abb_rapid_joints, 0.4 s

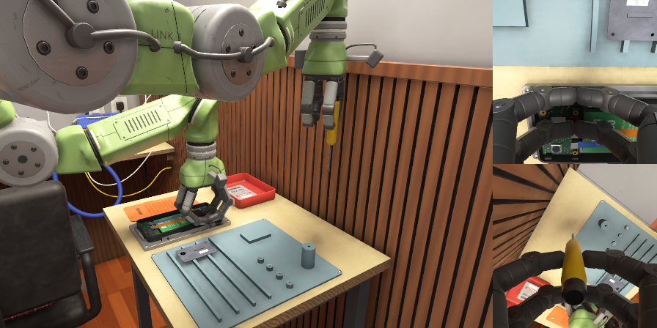R joints -12 36 36 46 105 165 -91, 627 -86 1061, 0 0 -100, -89 -46 0, 11, tips 19 -14 130, 18 13 131, -18 6 130, -18 -6 130. L joints -12 9 12 84 131 133 134, 499 112 839, 0 0 -100, -99 15 0, 0, tips 18 7 130, 18 -6 129, -18 -6 130, -18 6 130. Torso joints 769. Base. Camera 116 -478 1218, 61 72 -34, 76 -65 0
T_ROB_R: MoveAbsJ [-11.6,35.9,36.1,46.3,104.7,164.9,-91.0], vmax, fine, tool0;
T_ROB_R: g_MoveTo 11.0;
T_ROB_R: Set_thumb [18.7,-14.3,130.4];
T_ROB_R: Set_index [18.4,12.7,130.9];
T_ROB_R: Set_middle [-18.4,6.0,129.7];
T_ROB_R: Set_ring [-18.4,-5.6,129.7];
T_ROB_L: MoveAbsJ [-11.8,9.1,12.2,84.0,130.6,133.1,133.9], vmax, fine, tool0;
T_ROB_L: g_MoveTo 0.0;
T_ROB_L: Set_thumb [18.3,7.2,129.9];
T_ROB_L: Set_index [18.4,-5.6,129.5];
T_ROB_L: Set_middle [-18.4,-6.4,129.6];
T_ROB_L: Set_ring [-18.4,6.5,129.8];
Set_torso [769.5];
Set_base [0.0,0.0,0.0];

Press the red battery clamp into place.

T_ROB_R: MoveAbsJ [-11.6,36.0,35.9,46.4,104.7,164.9,-90.9], vmax, fine, tool0;
T_ROB_R: g_MoveTo 0.0;
T_ROB_R: Set_thumb [18.2,-5.8,126.3];
T_ROB_R: Set_index [25.4,-1.3,122.9];
T_ROB_R: Set_middle [-18.4,-5.4,122.2];
T_ROB_R: Set_ring [-18.4,5.8,122.2];
T_ROB_L: MoveAbsJ [-11.8,9.3,11.6,83.8,131.3,132.1,135.0], vmax, fine, tool0;
T_ROB_L: Set_thumb [18.3,5.6,129.0];
T_ROB_L: Set_index [18.4,-2.9,128.3];
T_ROB_L: Set_middle [-18.4,-3.7,128.3];
T_ROB_L: Set_ring [-18.4,3.7,128.5];
Set_base [-0.1,-0.1,0.0];
